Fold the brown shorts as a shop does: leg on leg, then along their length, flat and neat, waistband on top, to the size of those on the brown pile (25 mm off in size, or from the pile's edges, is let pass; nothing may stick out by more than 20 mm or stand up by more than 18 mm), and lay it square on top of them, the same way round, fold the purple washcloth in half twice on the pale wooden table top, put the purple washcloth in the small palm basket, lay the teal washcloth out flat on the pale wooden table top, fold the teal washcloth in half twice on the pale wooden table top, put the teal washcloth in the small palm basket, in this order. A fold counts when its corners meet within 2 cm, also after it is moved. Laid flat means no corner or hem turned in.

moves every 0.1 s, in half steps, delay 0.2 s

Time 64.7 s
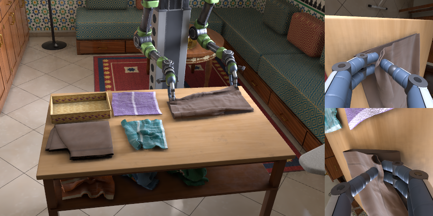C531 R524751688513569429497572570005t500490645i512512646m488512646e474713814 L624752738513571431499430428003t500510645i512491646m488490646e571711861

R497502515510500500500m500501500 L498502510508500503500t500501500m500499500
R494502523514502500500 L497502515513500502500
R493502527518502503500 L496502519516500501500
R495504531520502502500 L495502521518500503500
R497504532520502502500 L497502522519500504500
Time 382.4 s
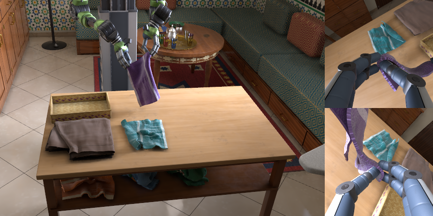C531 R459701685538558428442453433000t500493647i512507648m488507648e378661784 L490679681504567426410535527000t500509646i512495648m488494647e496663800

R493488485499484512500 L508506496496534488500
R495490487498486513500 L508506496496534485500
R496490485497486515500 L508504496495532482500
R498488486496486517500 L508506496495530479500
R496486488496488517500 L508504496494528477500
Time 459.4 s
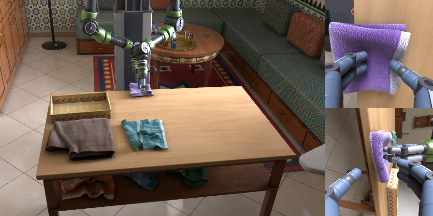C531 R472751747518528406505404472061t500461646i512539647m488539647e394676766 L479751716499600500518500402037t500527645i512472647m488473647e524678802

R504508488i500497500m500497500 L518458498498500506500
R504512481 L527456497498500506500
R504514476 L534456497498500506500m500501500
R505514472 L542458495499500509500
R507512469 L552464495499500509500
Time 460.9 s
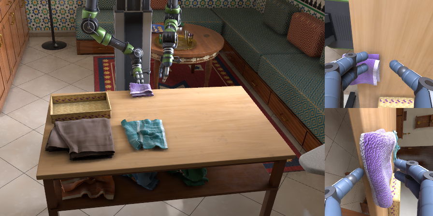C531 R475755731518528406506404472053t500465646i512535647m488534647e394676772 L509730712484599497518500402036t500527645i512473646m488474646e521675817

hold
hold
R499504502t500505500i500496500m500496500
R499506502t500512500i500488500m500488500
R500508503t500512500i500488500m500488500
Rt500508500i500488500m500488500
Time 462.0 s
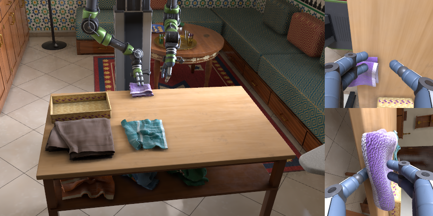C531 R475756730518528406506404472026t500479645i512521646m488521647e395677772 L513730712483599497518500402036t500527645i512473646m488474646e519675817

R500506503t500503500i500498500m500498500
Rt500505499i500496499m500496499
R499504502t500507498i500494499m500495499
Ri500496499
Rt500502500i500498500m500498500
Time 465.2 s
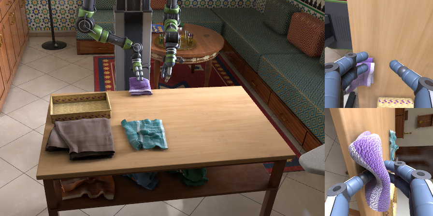C531 R474745731518532407506405468011t500487644i512515646m488515646e388675772 L513730712483599497518500402036t500527645i512473646m488474646e519675817

R486444488506514502500
R483444486506516502500
R481446482507518500500
R479446478507520500500
R474448474507522500500
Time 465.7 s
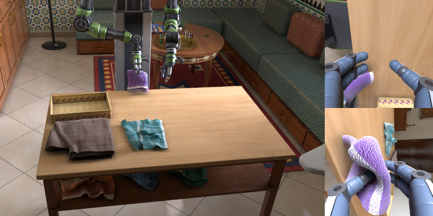C531 R471732728509538408504407463011t500487645i512515646m488515646e384674774 L513730712483599497518500402036t500527645i512473646m488474646e519675817

R471450472507524500500
R467452467507528500500
R463456462508530499500
R458458458508532499500
R455462456508532499500
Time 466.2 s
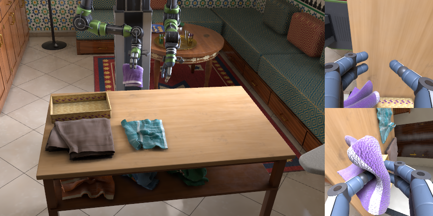C531 R464721721492544411496410456011t500487645i512515646m488515646e383674778 L513730712483599497518500402036t500527645i512473646m488474646e519675817

R452466454508534499500
R448470449510536497500
R443474445510536497500m500497500
R440478443510538497500
R438482442508538496500
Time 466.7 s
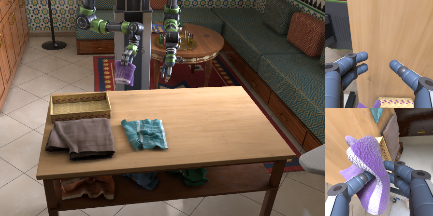C531 R453713710470551419482414452011t500487645i512514646m488515646e388674784 L513730712483599497518500402036t500527645i512473646m488474646e519675817

R435486440508538496500t500503499i500498500
R432488437508538496500
R429492438506538495500
R429496438506538495500i500498500
R429498438506536495500m500497499
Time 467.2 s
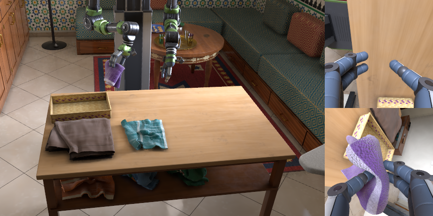C531 R437709697450558435465418454011t500486645i512514646m488514646e398676786 L513730712483599497518500402036t500527645i512473646m488474646e519675817

R426502438503534495500
R425504440501532498500i500498499
R427506441500532500500t500504499
R428506442500530500500
R429508445500528500500
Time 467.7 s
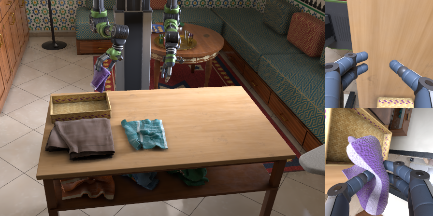C531 R422709684438562451452421461010t500486645i512514646m488514646e408678779 L513730712483599497518500402036t500527645i512473646m488474646e519675817

R429510448499526502500
R431510452499524502500
R435510454497522500500
R438510456498518499500
R440512460500516500500
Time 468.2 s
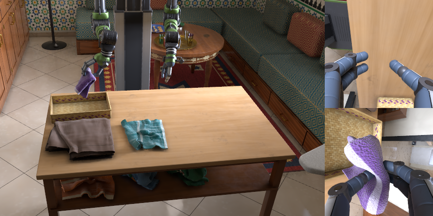C531 R404711671428562467444421474010t500487645i512514646m488514646e412678768 L513730712483599497518500402036t500527645i512473646m488474646e519675817

R445512464500514500500
R448510466500514500500
R453508469500512500500
R455508473499510502500
R460508477499508502500
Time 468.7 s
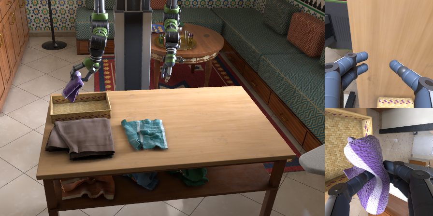C531 R391713662425562477441422481010t500487645i512514646m488514646e413677757 L513730712483599497518500402036t500527645i512473646m488474646e519675818

R463508479498508499500
R468506483498506499500
R475506487500504500500
R484504491
hold
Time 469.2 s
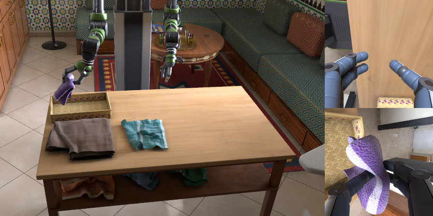C531 R382715656424562481440421485010t500487645i512514646m488514646e412675751 L513730712483599497518500402036t500527645i512473646m488474646e519675818

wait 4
R500500503
hold
hold
R500500503
R499500504500500497500
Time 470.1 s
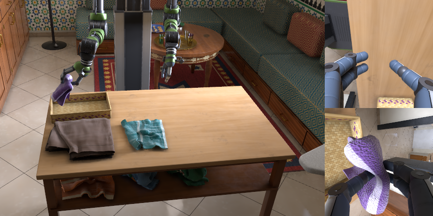C531 R381715656423562482440421485010t500487645i512514646m488514646e411675749 L513730712483599497518500402036t500527645i512473646m488474646e519675818

R498502503499500494500
R493504503500498490500
R490506503503498485500
R489506502504496481500i500498500
R487506501503496478500
R486506502503496475500
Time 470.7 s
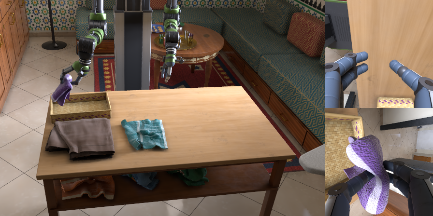C531 R380715656427566481436425484010t500487645i512514646m488514646e411675750 L513730712483599497518500402036t500527645i512473646m488474646e519675818

R483508503502496472500i500497499
R482508505503494471500
R482508505503494471500
R482508502503494471500
R483508503505494469500
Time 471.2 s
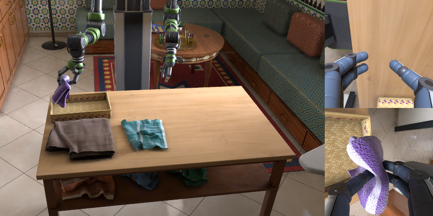C531 R377717656442579481423439480010t500487645i512513646m488513646e407674748 L513730712483599497518500402036t500527645i512473646m488474646e519675818

R483510503503494471500
R483508503504494473500
R485508504503494475500
R486508502503496478500
R488506504504496481500
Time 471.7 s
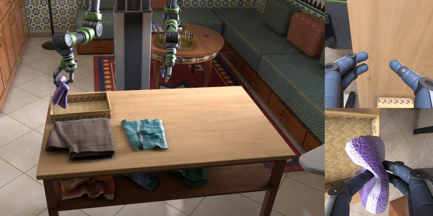C531 R374719656463591481413459474010t500486645i512513646m488513646e403673745 L513730712483599497518500402036t500527645i512473646m488474646e519675818

R492504501503498485500
R495504504502498490500
hold
hold
hold
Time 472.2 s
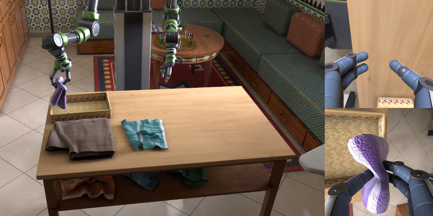C531 R371721657476596483408472471010t500486645i512513646m488513646e399672742 L513730712483599497518500402036t500527645i512473646m488474646e519675818

hold
hold
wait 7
R494504501499500502500
R487508501498502503500
R483512500499502504500
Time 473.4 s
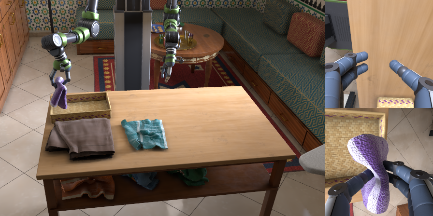C531 R371721657477596483408473470010t500486645i512513646m488513646e399671741 L513730712483599497518500402036t500527645i512473646m488474646e519675818

R482514502499502504500
R483516500499502504500
R486518502498502506500
R492522501498502506500
R495526504498502506500
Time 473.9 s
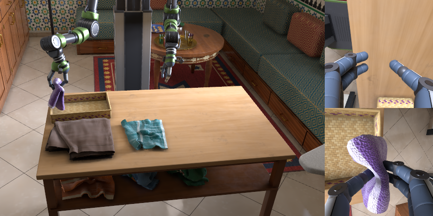C531 R368723657474595483409470472010t500486645i512513646m488513646e398671741 L513730712483599497518500402036t500527645i512473646m488474646e519675818

R505528503497502508500
R512528504499502509500
R521524505499502509500
R528518505499502509500
R534512504497502508500
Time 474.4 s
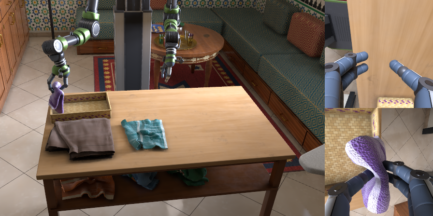C531 R367728657469593482410465474010t500486645i512513646m488513646e399672743 L513730712483599497518500402036t500527645i512473646m488474646e519675818

R537506504497502508500
R541502504499502509500
R543500505499504509500
R544500504499504509500
R544502504499502509500
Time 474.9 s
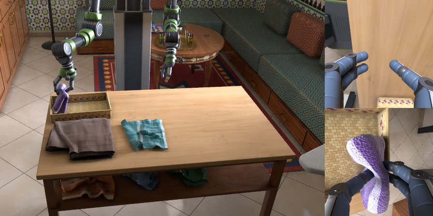C531 R374731657462591482412459476010t500487645i512513646m488513646e403674747 L513730712483599497518500402036t500527645i512473646m488474646e519675818

R544508504499502509500
R541512504497502508500
R539516503497504508500
R537518504498502510500
R537522504498502510500
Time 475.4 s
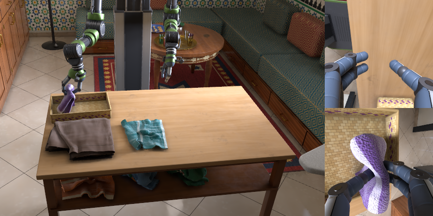C531 R383732658456588482415453478009t500487645i512513646m488513646e407675750 L513730712483599497518500402036t500527645i512473646m488474646e519675818

R534524504499502509500
R523518502
hold
R502502501497500500500
hold
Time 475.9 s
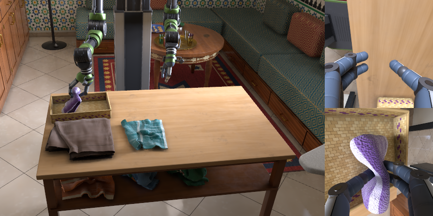C531 R391736658450584482418446480009t500487645i512513646m488514646e410675751 L513730712483599497518500402036t500527645i512473646m488474646e519675818

R500500503
R502498501
R499488502
R497474500500500503500
R494460501
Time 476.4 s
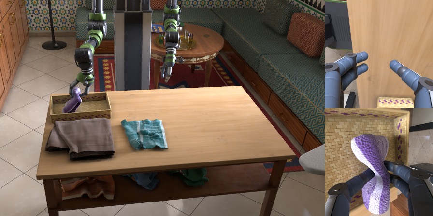C531 R391736658449584481418446481009t500487645i512513646m488514646e410675752 L513730712483599497518500402036t500527645i512473646m488474646e519675818

R493454500499498504500
R488448499
R481446499499498504500
R473444496499498504500
R467446494499498504500
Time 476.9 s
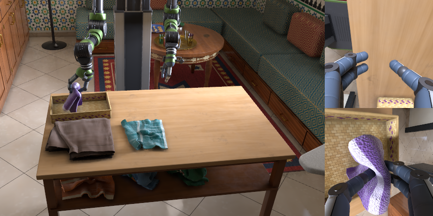C531 R390729658448583480419444480009t500487645i512513646m488514646e410675752 L513730712483599497518500402036t500527645i512473646m488474646e519675818

R459448493499498504500
R450450492499498504500
R442454489
R436460487500498503500
R432468486
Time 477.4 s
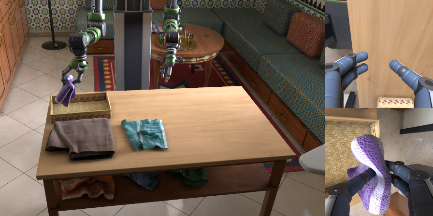C531 R382715656446581479421442479009t500487645i512513646m488514646e408675749 L513730712483599497518500402036t500527645i512473646m488474646e519675818

R429476487500496500500
R426484487501496498500
R427492485502498497500
R432502486502498497500
R435512488502498494500
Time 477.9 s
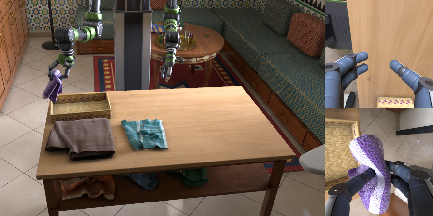C531 R368708653446581478422442477009t500487645i512513646m488514646e403673743 L513730712483599497518500402036t500527645i512473646m488474646e519675818

R441520490502496494500
R446526489502498494500
R457532492501498491500
R463536494501498491500
R473540496501498491500
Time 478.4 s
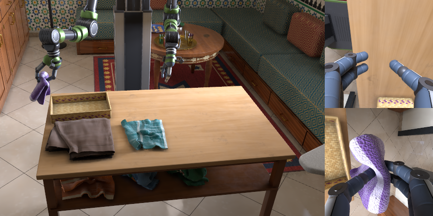C531 R352711650450584478420446474009t500487645i512513646m488514646e397669737 L513730712483599497518500402036t500527645i512473646m488474646e519675818

R481542496502498494500
R488542499502498494500
R492542501502498494500
R497538500500498493500
R500532503
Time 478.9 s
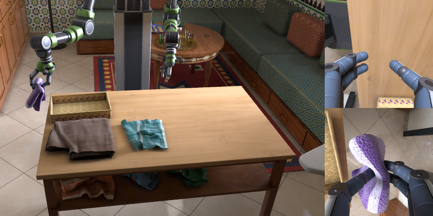C531 R346719648455587479417451473009t500487645i512513646m488514646e392667733 L513730712483599497518500402036t500527645i512473646m488474646e519675818

R503522502501498496500
hold
hold
R500500503
hold
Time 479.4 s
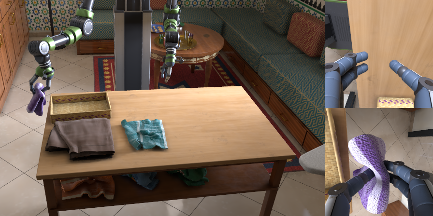C531 R345727648460589479416455471009t500487645i512513646m488513646e391666732 L513730712483599497518500402036t500527645i512473646m488474646e519675818

hold
hold
hold
hold
hold
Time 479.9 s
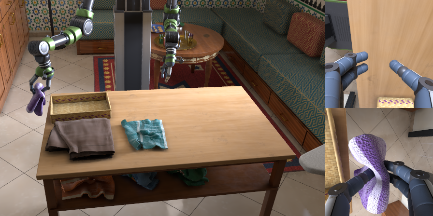C531 R345727648460589479416455471009t500487645i512513646m488513646e391666732 L513730712483599497518500402036t500527645i512473646m488474646e519675818

R508502503499500502500
R513504502499502504500
R519508504499502504500
R522508503499502504500
R525510506498502506500
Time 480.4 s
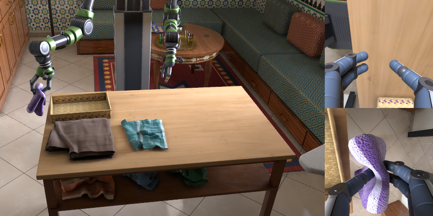C531 R346727648459589479416455471009t500487645i512513646m488513646e391666733 L513730712483599497518500402036t500527645i512473646m488474646e519675818

R525510506498502506500
R527512507498502506500
R528512505498502506500
R531514505499502509500
R533514506499504509500
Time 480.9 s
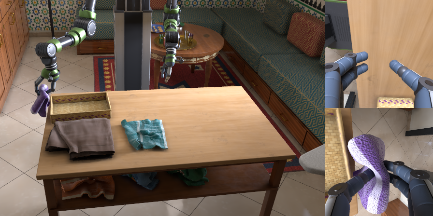C531 R351729649455587479417450473009t500487645i512513646m488513646e395668735 L513730712483599497518500402036t500527645i512473646m488474646e519675818

R534514507499504509500
R534516507497504508500
R537518506497502508500
R537518506496502509500
R537520506498502510500
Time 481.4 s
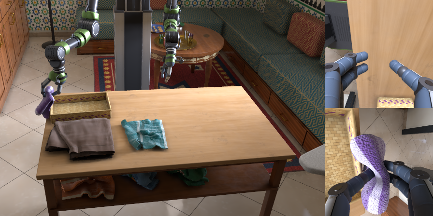C531 R357732650449584480420445476009t500487645i512513646m488514646e400671739 L513730712483599497518500402036t500527645i512473646m488474646e519675818

R537520506498504510500
R537520506498504510500
R539520508496504509500
R538520509498502510500
R536518508497502508500m500497499
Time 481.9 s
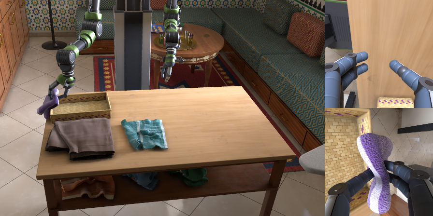C531 R365736651442579479424439479009t500487645i512513646m488514646e404672742 L513730712483599497518500402036t500527645i512473646m488474646e519675818

R525514506498502506500
hold
hold
hold
hold
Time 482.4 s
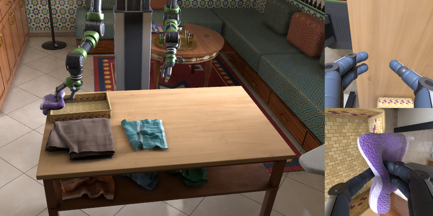C531 R373739652437575479428434481010t500487645i512513646m488514646e407673745 L513730712483599497518500402036t500527645i512473646m488474646e519675818

hold
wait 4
R503502502
R514508505500500503500
R527516507498502506500
R534520507499502509500
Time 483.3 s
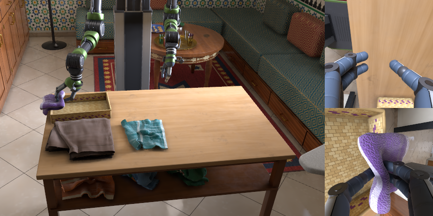C531 R373739652437575479427434481010t500487645i512513646m488514646e407673745 L513730712483599497518500402036t500527645i512473646m488474646e519675818

R536520508496502509500
R534520507497502508500
R531522507
R531522505500502500500
R528520505
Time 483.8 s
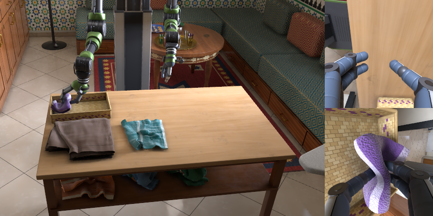C531 R379743653432571479431429484009t500487645i512513646m488514646e409674746 L513730712483599497518500402036t500527645i512473646m488474646e519675818

R528520505498502499500
R525518506
R525518506500502500500
R524516504
R521514505500502500500
